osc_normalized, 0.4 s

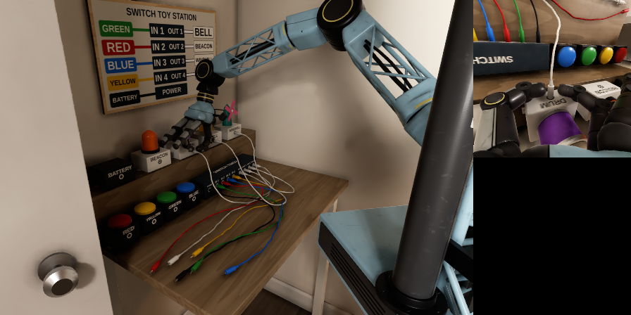R 688 470 167, -25 26 -93, -65 67 36, 19, tips 0 -23 157, 30 125 156, 0 20 160, -30 125 156. Base. Camera -346 504 528, 92 -17 -35, -18 -98 0

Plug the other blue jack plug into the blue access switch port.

[-0.014, -0.052, 0.085, -0.033, -0.022, 0.014, 0.75, 0.000, 0.000, 0.000, 0.000, 0.000, 0.000, 0.000, 0.000, 0.000, 0.000, 0.000, 0.000, 0.000, 0.000, 0.000]
